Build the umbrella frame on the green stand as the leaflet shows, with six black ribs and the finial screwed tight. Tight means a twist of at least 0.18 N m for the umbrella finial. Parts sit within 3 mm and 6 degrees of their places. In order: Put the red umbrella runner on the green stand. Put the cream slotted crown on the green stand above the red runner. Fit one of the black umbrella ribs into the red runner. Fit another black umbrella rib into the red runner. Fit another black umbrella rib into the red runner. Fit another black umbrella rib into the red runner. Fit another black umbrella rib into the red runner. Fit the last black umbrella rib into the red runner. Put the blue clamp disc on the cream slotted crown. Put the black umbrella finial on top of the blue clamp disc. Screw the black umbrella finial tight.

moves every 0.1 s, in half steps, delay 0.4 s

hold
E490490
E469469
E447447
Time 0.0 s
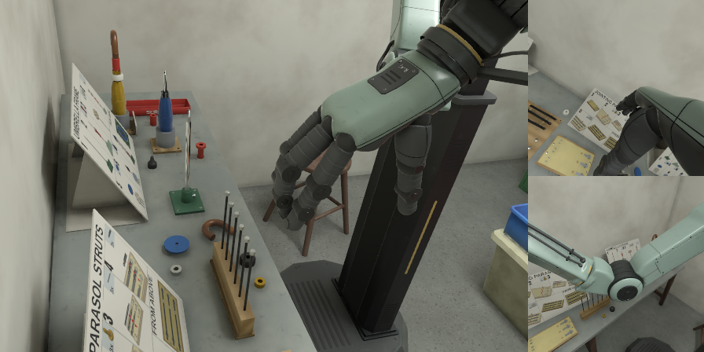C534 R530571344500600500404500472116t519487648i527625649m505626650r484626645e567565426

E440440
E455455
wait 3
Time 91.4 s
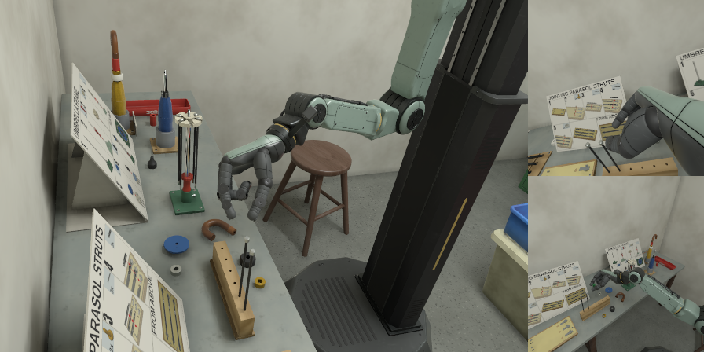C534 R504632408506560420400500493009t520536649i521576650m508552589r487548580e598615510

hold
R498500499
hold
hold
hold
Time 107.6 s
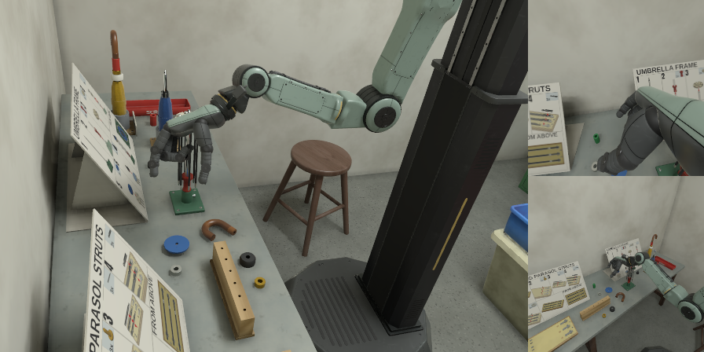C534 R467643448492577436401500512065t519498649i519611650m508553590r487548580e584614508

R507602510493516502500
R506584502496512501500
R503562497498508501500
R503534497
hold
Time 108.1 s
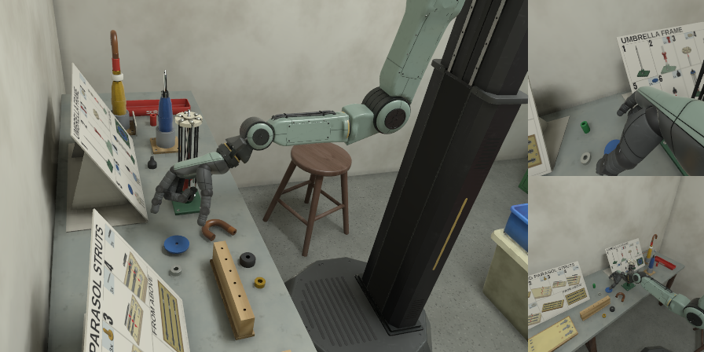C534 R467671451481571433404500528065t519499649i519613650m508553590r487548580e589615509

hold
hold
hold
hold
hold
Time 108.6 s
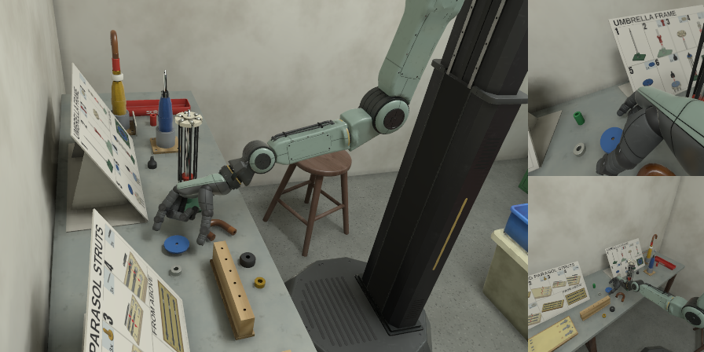C534 R468679450478570432405500531065t519499649i519613650m508553590r487548580e587614508

R497516497501500498500t500503500i500498500
R496530493t500506500i500494500
R496530491t500509500i500491500
R498526493t500510500i500490500
R499516496t500511500i500489500
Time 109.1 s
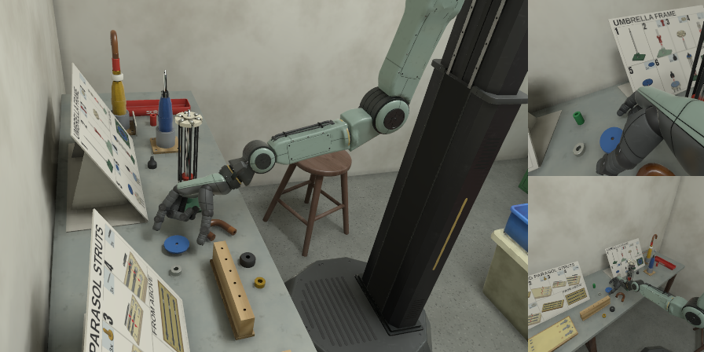C534 R468681450478571433405500531065t519499649i519613650m508553590r487548580e586614508

Rt500510500i500489500
Rt500510500i500489500
Rt500510500i500489500
Rt500509500i500495500
Rt499500499i500497499r500500499
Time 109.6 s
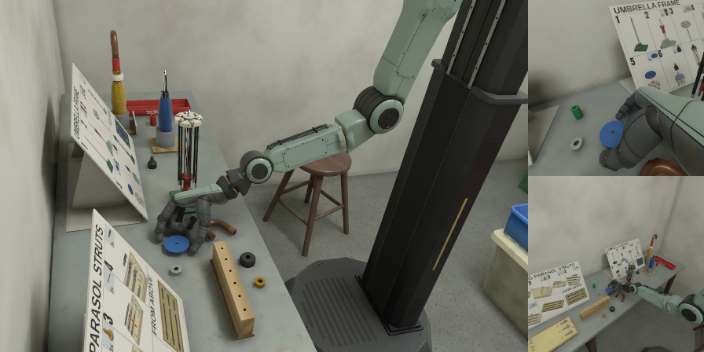C534 R467686448478571433405500531043t520514649i520598650m508553590r487548580e583614506

Rt500503499i501493499m500500497r500500497
R500496500t500507499i501489499m500499496r500500496
R500470500i501490499
R502438501500502500500t501511499i501489499m500500496r500500496
R510416503502504501500t501512499m500500496
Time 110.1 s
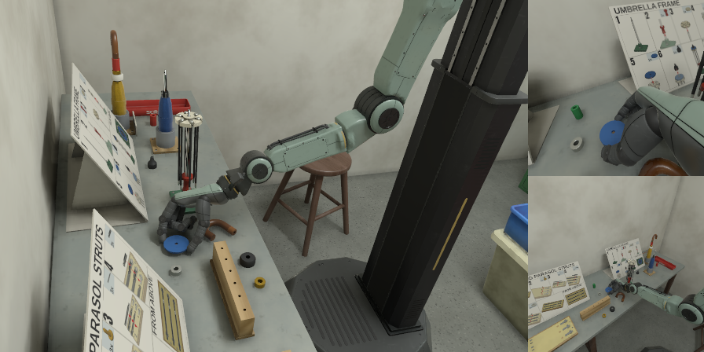C534 R467686448478571433405500531036t520518649i520593650m508553589r487548579e583614506

R519408507502504501500m500500496r500500497
R524404509502506501500m500500496r500501497
R528402510502508501500
R532402513502510501500i501489498m500500496r500501497
R533404516502512499500
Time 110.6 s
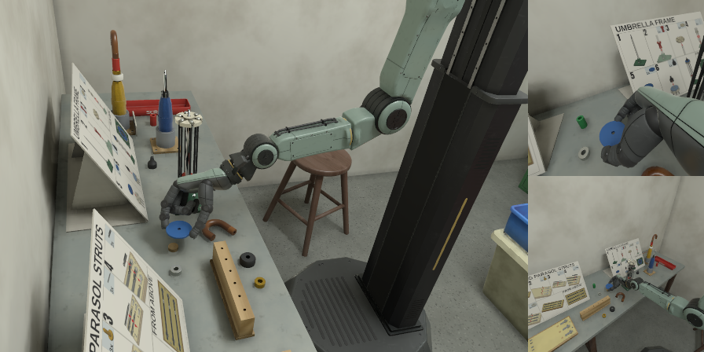C534 R469670449477572434406500533035t520518649i520591650m508552582r487548573e591615509

R529406521502512499500m500501497r500501497
R523406528502510501500
R512408539501510502500
R501412548501512502500t500511499m500501499r500501499
R491422560499510502500
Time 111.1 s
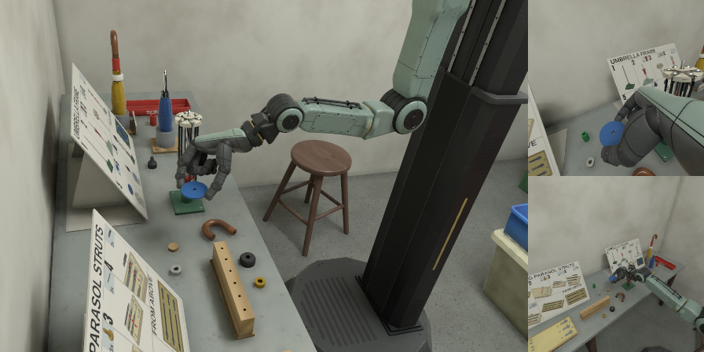C534 R477643454470573439410499543035t520518649i519590650m508552577r487550569e602615513

R480430569499510502500
R471444579498510499500
R466458584498512499500
R464476583496512501500
R466492575496510499500
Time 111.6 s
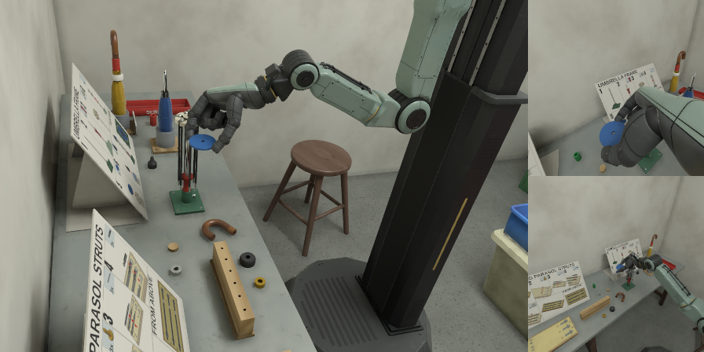C534 R477620469462573443415497553036t520518649i519590650m508554576r487551567e602615513

R475508559498508499500
R485516539498506499500
R492514521
R496504505500502500500
R500500500
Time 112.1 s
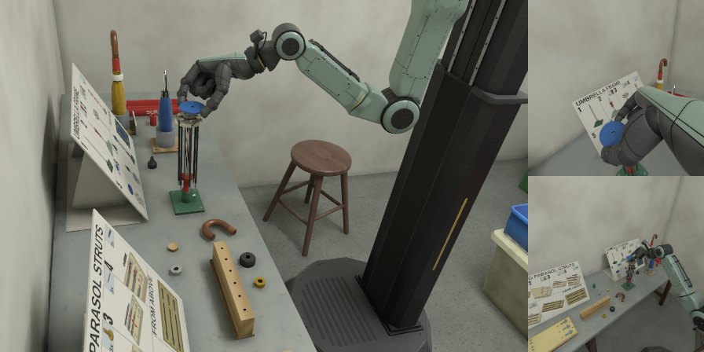C534 R468615490458571444420500560036t520518649i519590650m508554576r487551567e596615512

hold
hold
hold
R498502501
R497504503499500498500
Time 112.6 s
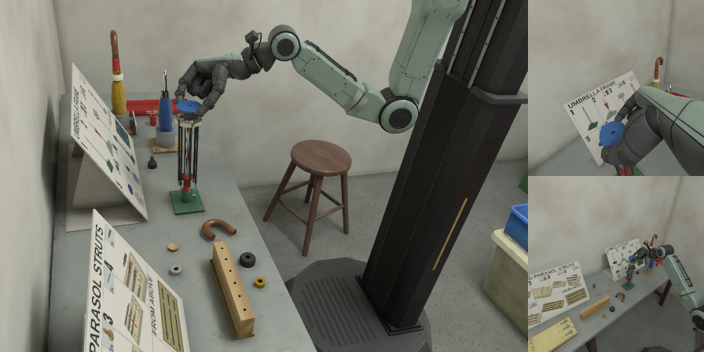C534 R467617492457571444421500561036t520518649i519590650m508554576r487551567e596615512

R498506501
R498508501
R500510500
R502510501
R500508500
R500508500
R500510500
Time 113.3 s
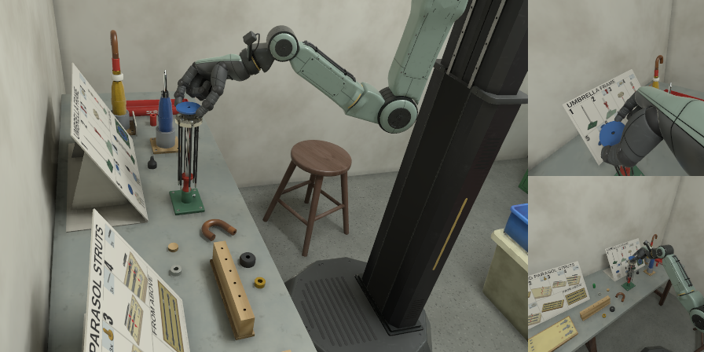C534 R466618493458571444421502561036t520518649i519590650m508554576r487551567e595615512

R500510500
R500508500
R500508500
R500506500
hold
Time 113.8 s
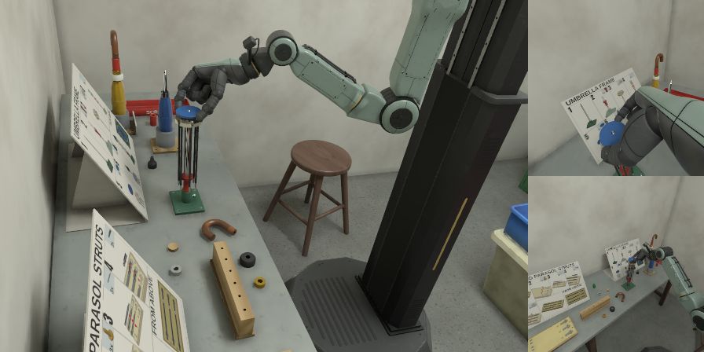C534 R466621493458571444421502561036t520518649i519590650m508554576r487551567e596615512

hold
hold
hold
Rt500506499i501494499
Rt500501500i500499500
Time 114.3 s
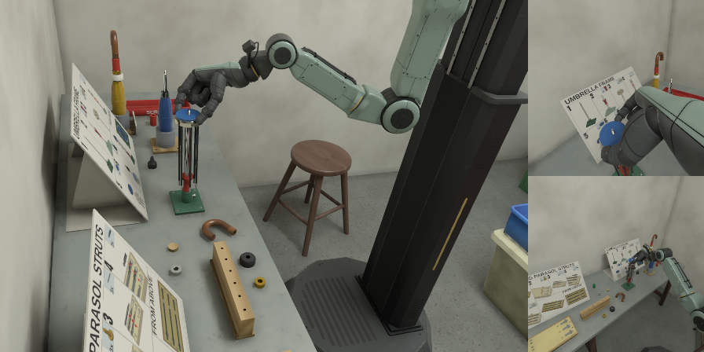C534 R466622493458571444421502561036t520518649i519590650m508554576r487551567e597615512

Rt500499500i500501500
hold
Rt500499500i500501500
Rt500499500i500501500
Rt500495500i500504500
Rt500493500i500510500m500499506r500498505
Rt500495500i500508500m500498509r500497508
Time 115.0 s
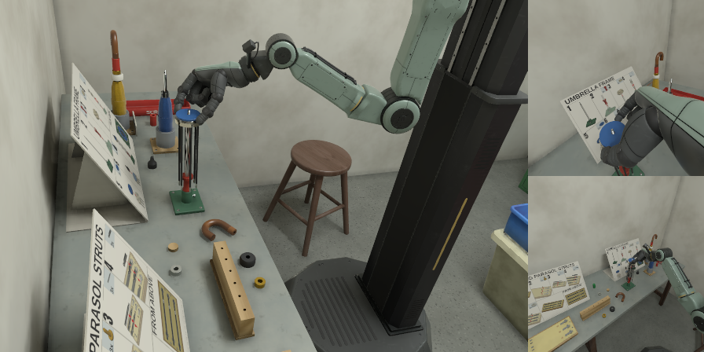C534 R466622493458571444421502561039t520516649i519592650m508554576r487551567e597615512

Rt500498500m500499510r500497508
Rm500500507r500499507
Rm500500505r500500505
R502490507502500499500
R507466519506500495500
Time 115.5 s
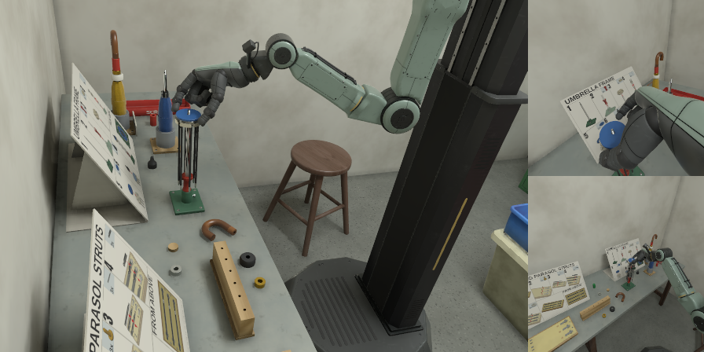C534 R466622493458571444421502561048t520510649i519601650m508552584r487548574e597615512

R509460542509498490500t500501500m500500501
R502476571518494482500
R490504587525492478500
R470532583528494481500
R453552568526496482500
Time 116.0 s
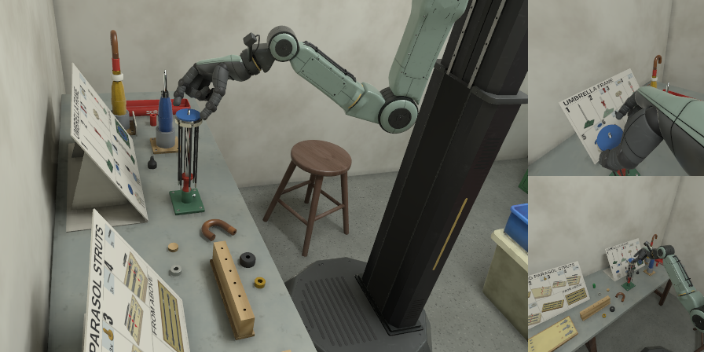C534 R468617497460575447421502561048t520510649i519601650m508552589r487548579e594615512

R443564552523498484500
R438572541522500488500
R439580532520500489500
R440582527520500487500
R441584525520498487500
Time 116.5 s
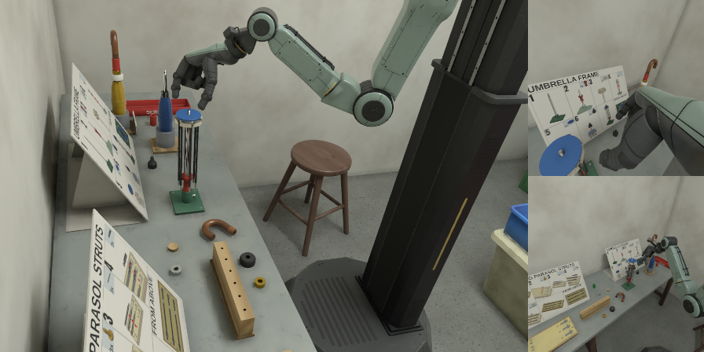C534 R460627518478590463418503557048t520510649i519601650m508552589r487548579e577613515

R444586521522498488500
R451584519522498488500
R456582516522496488500
R463580514523494492500
R468578511521496493500
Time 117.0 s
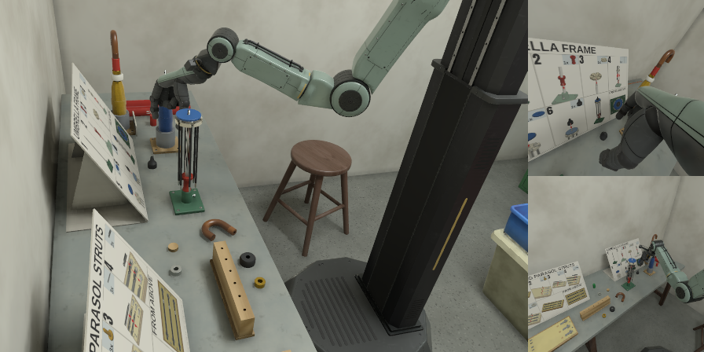C534 R444650527491598481418503557048t520510649i519601650m508552589r487548579e562608516

R477568506516498496500
R487554502510498501500
R496532499504498501500
hold
R501500498
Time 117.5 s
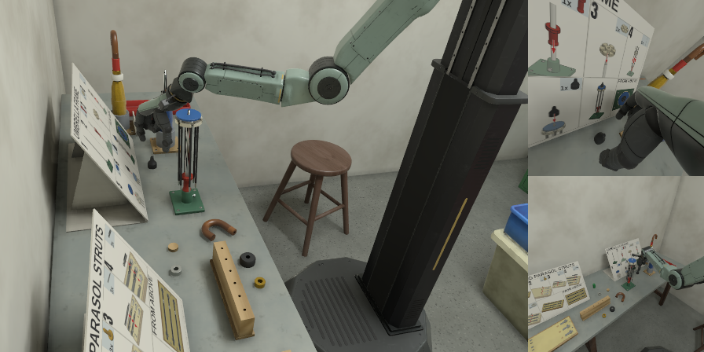C534 R435671531501600498416502554047t520510649i519601650m508552589r487548579e548601515

hold
hold
hold
R501522498t499503500i500496500
R501542496501500502500t499507500i500493500
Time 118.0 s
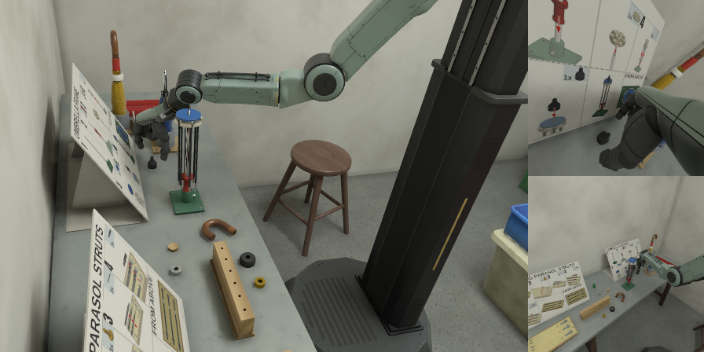C534 R434676531500600500415500553047t520510649i519601650m508552589r487548579e546600515

R501548496t500510500i500490500
R501540498500500500500t500511500i500489500
R500522500t500511500i500489500
Rt500510500i501489500
Rt500510500i501489500
Rt500510500i501489500
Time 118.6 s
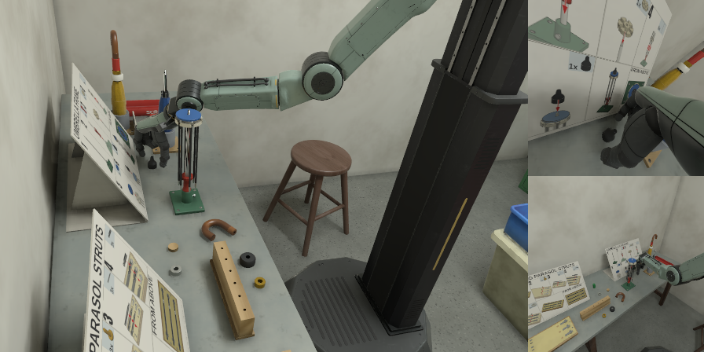C534 R434684531500600500415499553036t519518649i519593650m508552589r487548579e543598515

Rt500511500i501489500
Rt500511500i500495500
Rt501503499i501497499
Rt501508497i501491497m500500497r500500497
Rt502512495i503484495m500499496r500500496
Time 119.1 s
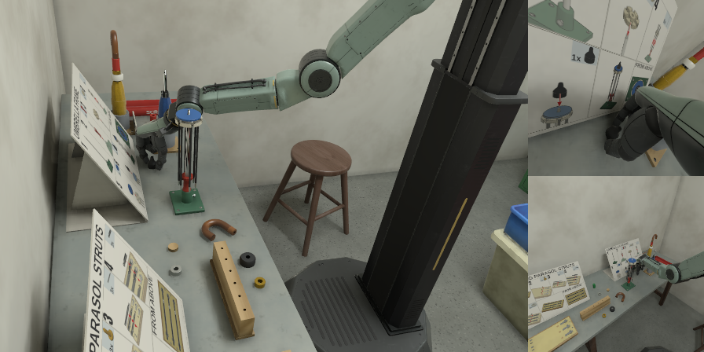C534 R434686531500600500415500553012t519533649i521577650m508552589r487548579e543598515

R500496500t501514495i502485495
R498466499t501516496i502483495m500500496r500500497
R498434499499496498500i502484495m500500496r500500497
R497412495497484495500m500500496r500500497
R499408489494474492500m500500496r500501497
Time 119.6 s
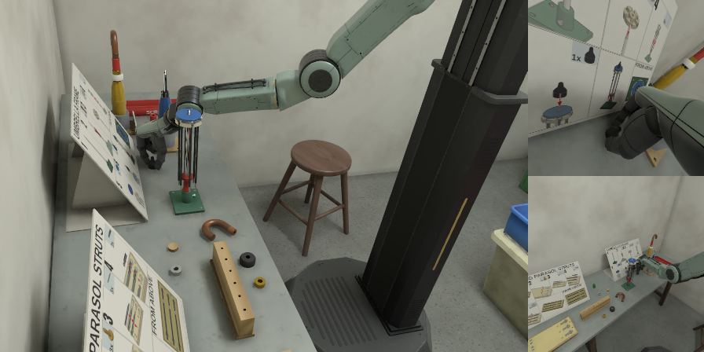C534 R434686531500600500415500553010t520535649i521575650m508552587r487548576e543598515

R504410480494466492500m500500496r500501497
R510420472496462493500
R519424464497462495500m500501497r500501497
R526424460498462499500
R534420456499462502500
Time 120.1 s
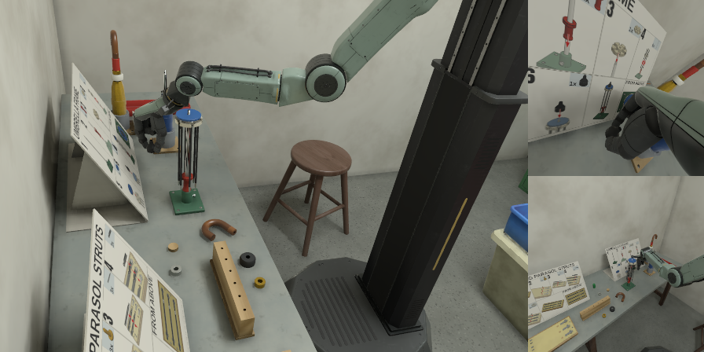C534 R434666529503600498409504541009t520535649i521575650m508552581r487549572e548601516

R539416453499464502500m500501498r500502499
R540412453499464502500
R540412455499464502500
R539412457499462502500
R539416457498462499500
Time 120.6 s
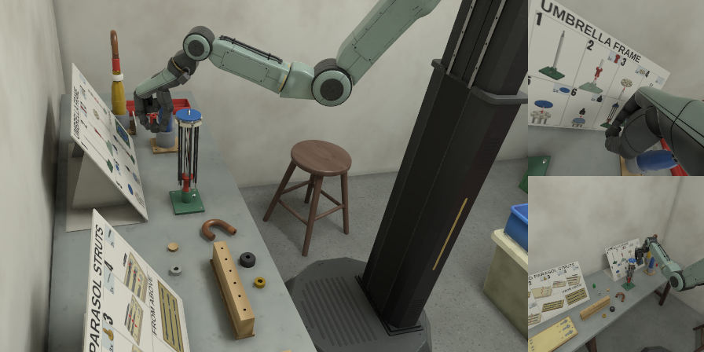C534 R441644518504600499400504507010t520535649i521575650m508553577r487550568e554604515

R537426459496462499500
R537438459496462499500
R539454459499462498500
R539470459498462499500
R536484460498464499500
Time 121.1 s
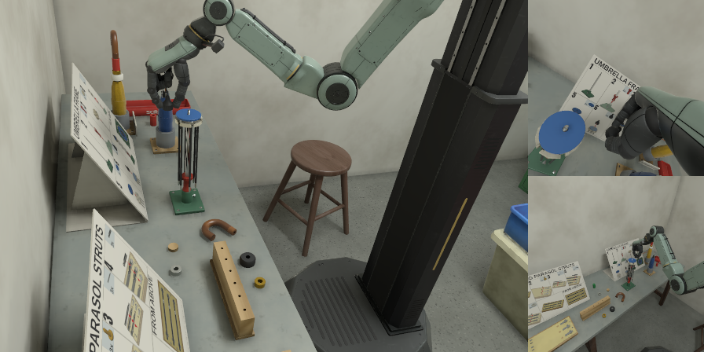C534 R452621506501600500404501473010t520535649i521574650m509554575r487552568e554604515

R536496462500468500500
R528506468500476500500
R521514477500482500500
R512510489
hold
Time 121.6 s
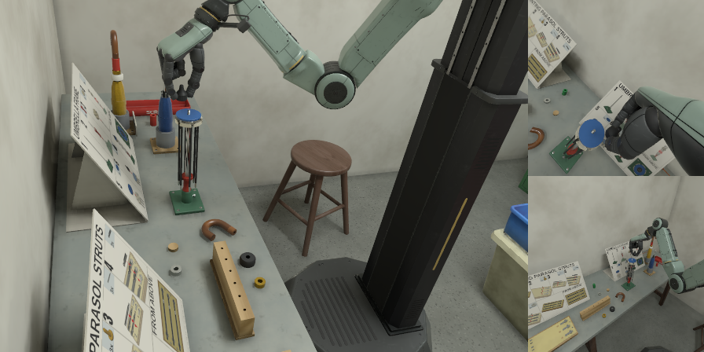C534 R462612495500600500419500442010t520535649i521574650m509554575r487552568e554604514

hold
hold
hold
hold
R498502499498498499500
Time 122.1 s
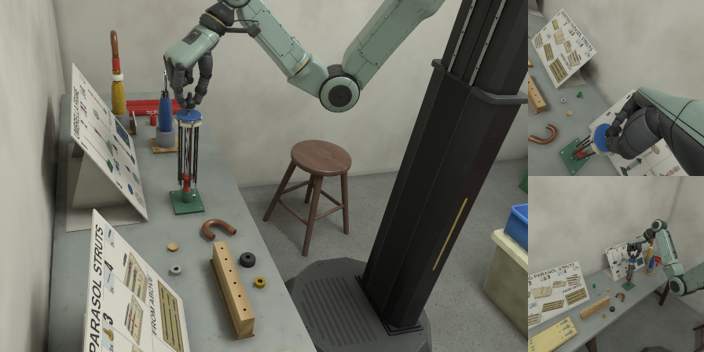C534 R466614491499600500425500433010t520535649i521574650m509554575r487552568e556605513

R498504499
R500506500498500499500
R500510500
R500512500
R501512498
R502510499
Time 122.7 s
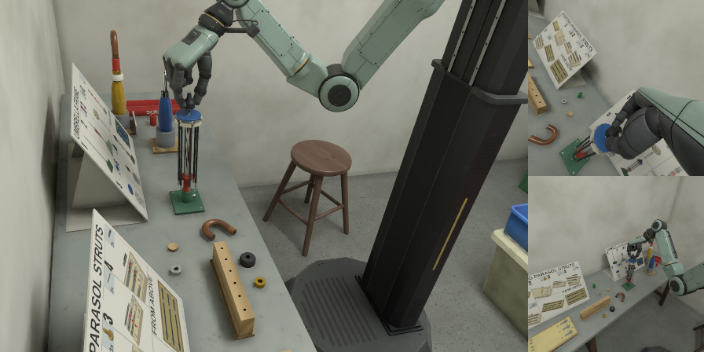C534 R466614491500600499426499433010t520535649i521574650m509554575r487552568e556605514

R500510500
hold
hold
R500500500
hold
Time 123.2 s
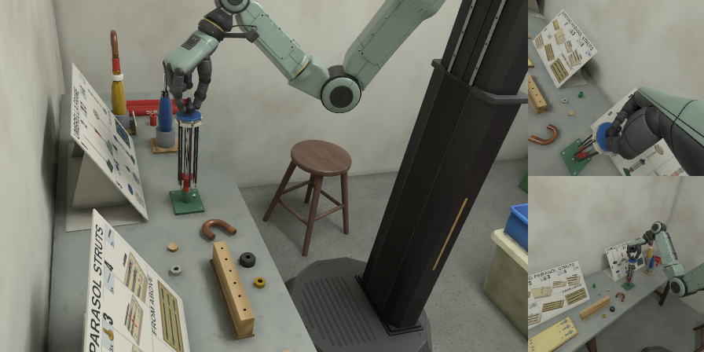C534 R466617491500600499426499433010t519535649i521575650m509554575r487552568e558606514

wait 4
Rt501507498i501493498m500500501r500500501
Rt500496500i500504500m500500503r500499502
Rt498495500i501505500r500499503
Rt493498500i507502500m500500503r500499503
Rt487503500i513498500m500500503r500500503
Rt484508500i515493500
Rt489509500i511491500m500500502r500500502
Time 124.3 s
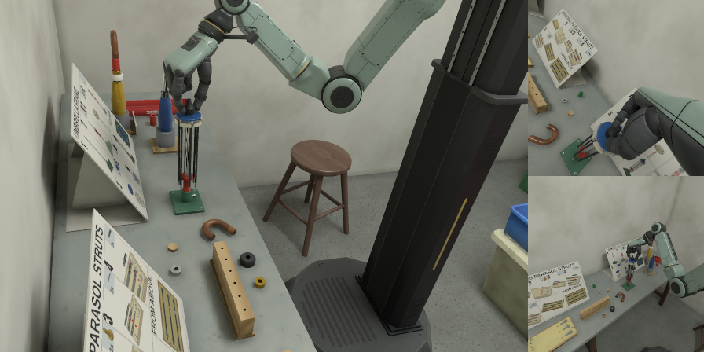C534 R466618491500600499426499433014t519532649i521577650m509554578r487551570e558606514

Rt498509500i503491499
Rt506511499i495489497m500500502
Rt510512499i492488497r500500501
Rt511508500i494492498
hold
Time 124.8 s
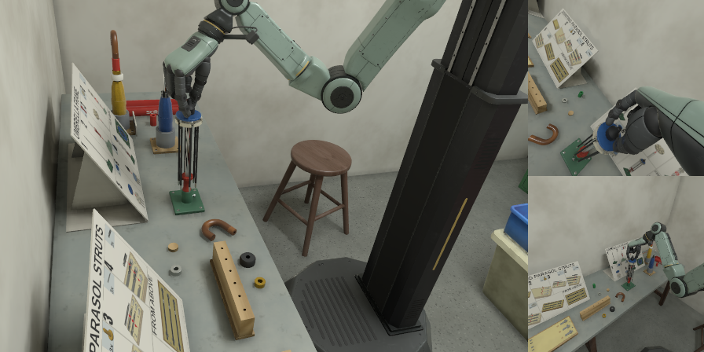C534 R466618491500600499426499433003t502540649i538569650m508554581r487551573e558606514

Rt512507499i496492497
Rt512508498i494492496
Rt513508497i493492496
Rt513509497i493492496m500500501r500500501
Rt512511497i494491496
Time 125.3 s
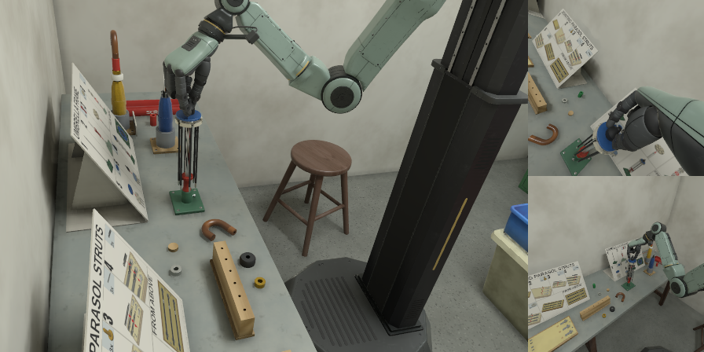C534 R466618491500600499426499433002t506540650i534568651m508554583r487551574e558606514

Rt511512496i495490496
Rt510513496
Rt503499500i497501500
Rt501496500i499504500
Rt500496500i500505500
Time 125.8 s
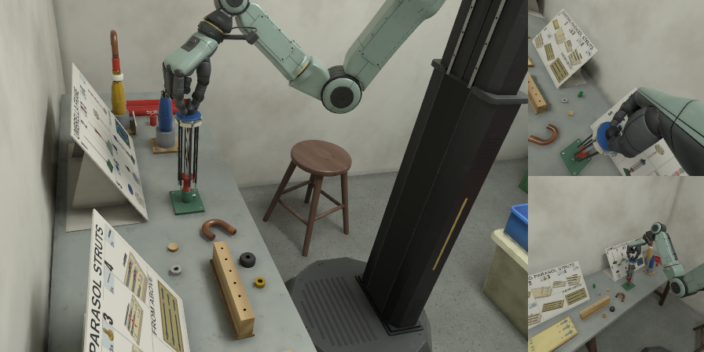C534 R466618491500600498426499433009t516536649i523574650m508554584r487551575e558606514

Rt496498500i504503500
Rt490501500i511499500
Rt485506500i515494500
Rt486509500i514492500
Rt493509499i506492499
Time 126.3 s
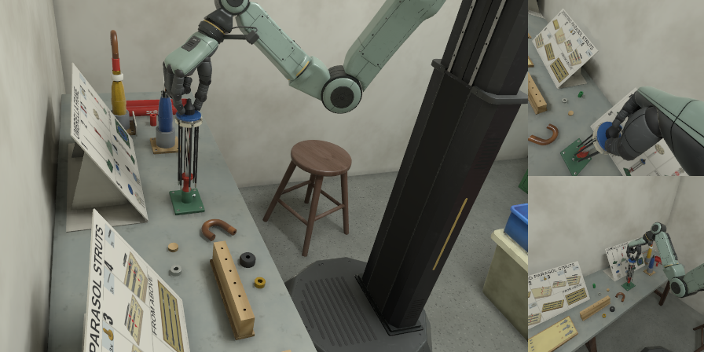C534 R466618491500600499426499433016t518531649i522578650m509554584r487551575e558606514

Rt503511499i498490498
Rt510512499i493488497
Rt512508500
hold
Rt512507499i495492497
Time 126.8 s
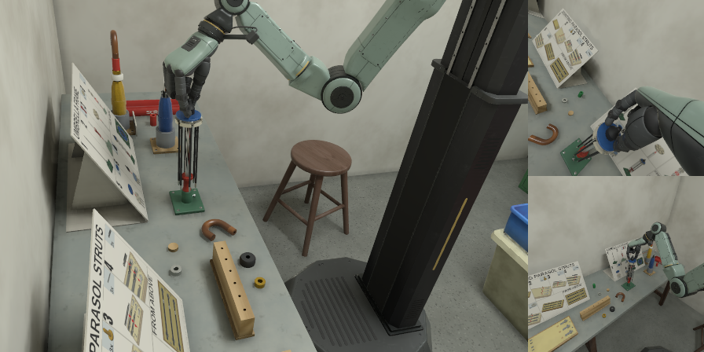C534 R466618491500600499426499433000t502542649i537568649m509554584r487551575e558606514

Rt512507498i494492496
Rt513508498i493492496
Rt513509497i493492496
Rt513510497i493491496
Rt513511496i494490496
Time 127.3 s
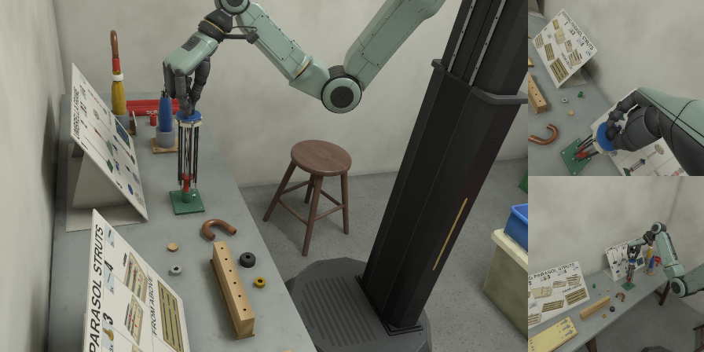C534 R466618491500600498426499433003t507540649i533569650m509554584r487551575e558606514

Rt512512496i496489496
Rt506500500i497501500
Rt503498500i498503500
Rt502497500i500504500
Rt499498500i502503500
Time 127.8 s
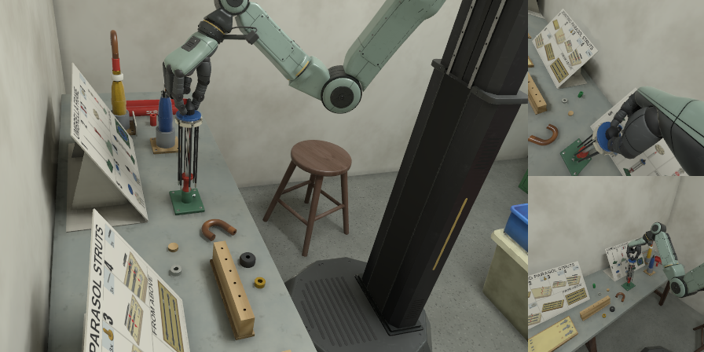C534 R466618491500600498426499433011t516534649i522574650m509554584r487551575e558606514

Rt492500500i508500500
Rt486504500i513496500
Rt484508500i514492500
Rt490509499i509491499
Rt499510499i501491498
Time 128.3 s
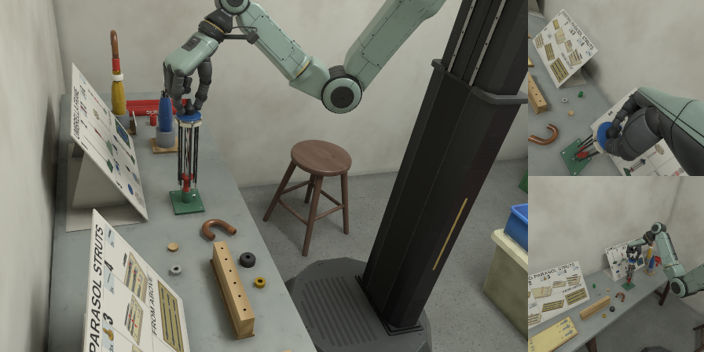C534 R466618491500600499426499433016t516531649i524579650m509554584r487551575e558606514

Rt508512499i495489497
Rt511512499i493488497
Rt512507500i495491498
Ri495492497
Rt512507499i494492497
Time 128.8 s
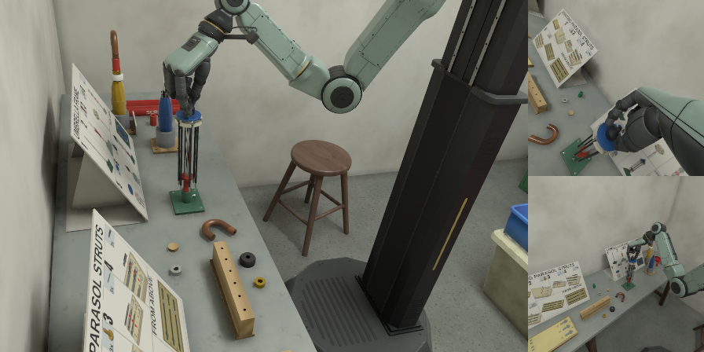C534 R466618491500600499426499433000t503542649i536568649m509554584r487551575e558606514

Rt512508498i493492496
Rt513509497i493492496
Rt513510497i494491496
Rt512511497i494490496
Rt511512496
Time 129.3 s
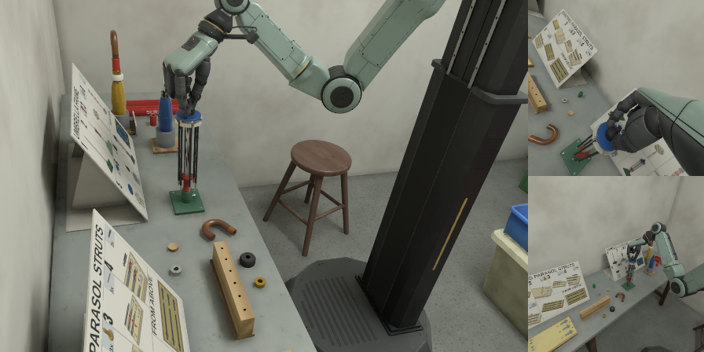C534 R466618491500600499426499433005t508539649i532571651m509554584r487551575e558606514

Rt509513496i497488496
Rt502499500i498502500
Rt501496500i499505500
Rt499496500i501505500
Rt495498500i506502500
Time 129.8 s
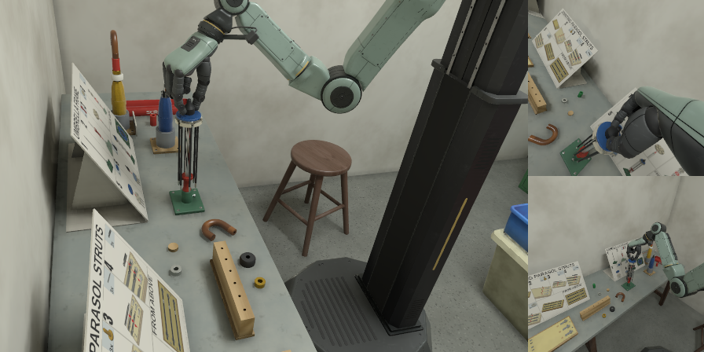C534 R466618491500600498426499433010t518535649i522574650m509554584r487551575e558606514

Rt488502500i511498500
Rt484507500i514493500
Rt487509500i512492500
Rt496510499i505491499
Rt505511499i497490498
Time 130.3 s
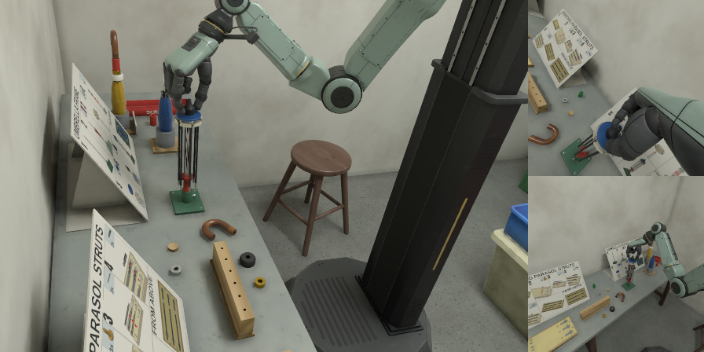C534 R466618491500600499426499433015t514532649i527578650m509554584r487551575e558606514

Rt510512498i493487496
Rt512507500i494491498
Ri495492497
Rt512507499i495493497
Rt512508498i494492496
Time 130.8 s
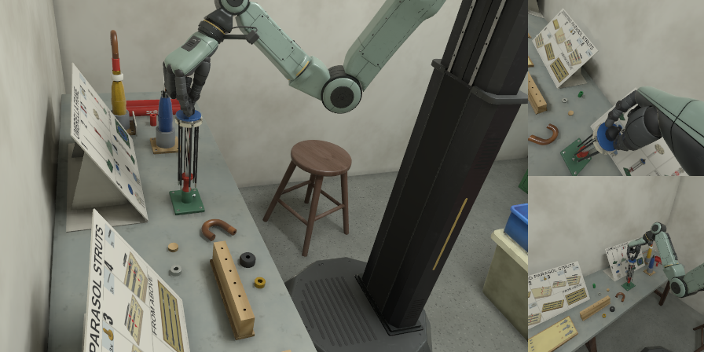C534 R466618491500600499426499433000t504543649i536567650m509554584r487551575e558606514

Rt513508497i494492496
Rt513509497i493491496
Rt513510497i494491496
Rt512512497i494490496
Rt511513496
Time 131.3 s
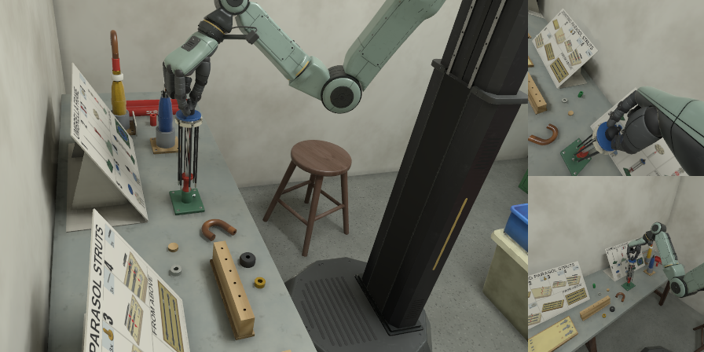C534 R466618491500600499426499433005t509538649i531571650m509554584r487551575e558606514

Rt505500500i497501500
Rt502497499i499504500
Rt501496500i500505500
Rt497497500i503503500
Rt491500500i509500500
